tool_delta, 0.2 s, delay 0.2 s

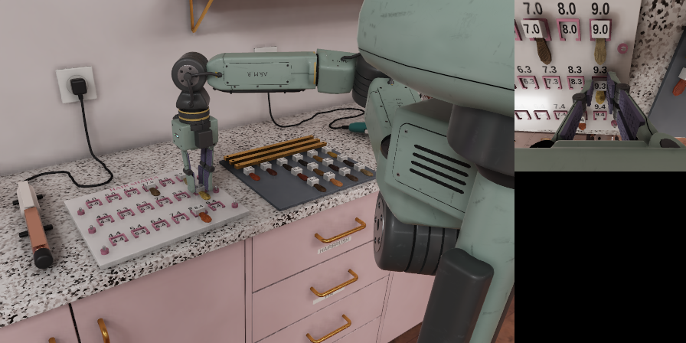R -128 439 816, 0 100 0, 82 0 58, 21. Base. Camera 476, 0 45 89, 100 -1 0

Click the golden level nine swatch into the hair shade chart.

R500500497500500500515 B500500500
